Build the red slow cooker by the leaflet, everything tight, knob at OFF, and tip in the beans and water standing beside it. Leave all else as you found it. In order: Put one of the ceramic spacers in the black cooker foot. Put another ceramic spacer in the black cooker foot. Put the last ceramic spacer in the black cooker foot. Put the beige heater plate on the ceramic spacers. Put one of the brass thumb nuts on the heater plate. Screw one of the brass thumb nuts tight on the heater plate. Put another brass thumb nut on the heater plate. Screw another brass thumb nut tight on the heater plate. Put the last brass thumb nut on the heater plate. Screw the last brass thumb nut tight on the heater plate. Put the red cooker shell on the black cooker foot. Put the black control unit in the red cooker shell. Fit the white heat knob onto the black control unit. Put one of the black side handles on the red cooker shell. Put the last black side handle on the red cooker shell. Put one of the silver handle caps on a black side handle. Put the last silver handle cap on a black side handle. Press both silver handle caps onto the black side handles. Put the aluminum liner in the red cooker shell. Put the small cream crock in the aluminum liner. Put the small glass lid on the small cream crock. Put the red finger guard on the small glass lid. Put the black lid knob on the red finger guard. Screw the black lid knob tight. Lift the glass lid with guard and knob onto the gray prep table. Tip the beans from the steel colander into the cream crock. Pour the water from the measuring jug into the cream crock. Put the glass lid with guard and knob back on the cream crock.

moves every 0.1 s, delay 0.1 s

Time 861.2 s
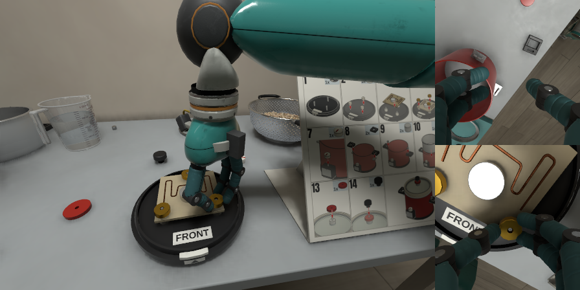C529 R497553300500600500576500565016t500484644i512518646m488516646e572498291 L395492296500600500561500421040t500529646i512472647m488472646e373433225 E492529

R501500500500524500500t500501500i500501500m500501500
R501501499500508499500t500499500i500502500m500502500
Rt500498500i500503500m500503500
R500500500500500500500t500497499i500504500m500504500
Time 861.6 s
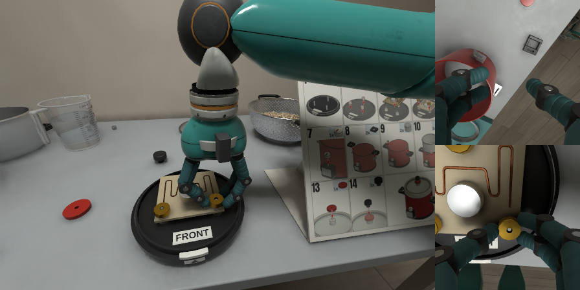C529 R497553300500600500596501528019t500482645i512519646m488517646e571501290 L395492296500600500561500421040t500529646i512472647m488472646e372433225 E492529

Ri500504500m500504500
Rt500498500i500502500
Rt500497500m500502500
R500500500500494500500t500497501
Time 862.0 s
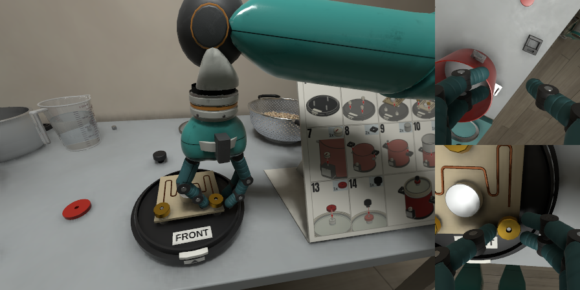C529 R497553300500600500596501528026t500479644i512523646m488522646e571501290 L395492296500600500561500421040t500529646i512472647m488472646e372433225 E492529

R500499500500473500500t500497501m500501501
R500497500500452500500
R500497500500442500500i500501500m500501500e502483506
R501499499500440501500
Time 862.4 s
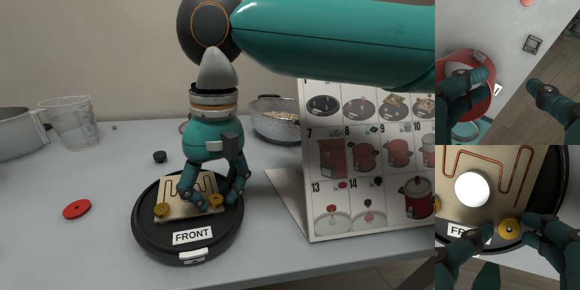C529 R497552300500600500580500560029t500476645i512523646m488523647e572499291 L395492296500600500561500421040t500529646i512472647m488472646e372433225 E492529

R501500500500441501500
R501501500499441500500
R501500501500440500500e501486505
R502499501500440500500
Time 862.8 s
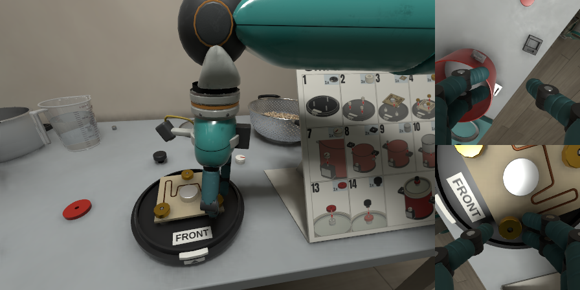C529 R497553300500600500504500600030t500476645i512524646m488523646e572493293 L395492296500600500561500421040t500529646i512472647m488472646e372433225 E492529

R502499500500441500500
R501500500499441500500
R501500501499440500500
R500500502500440500500e500488503
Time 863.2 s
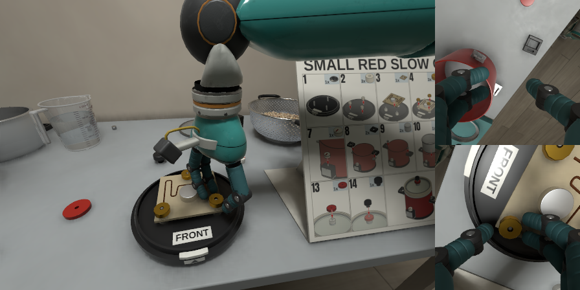C529 R498552300500600500426500567030t500476645i512524646m488523646e573488295 L395492296500600500561500421040t500529646i512472647m488472646e372433225 E492529

R500500502500439500500
R500499502500440500500
R500500501500441500500
R499500501500440501500
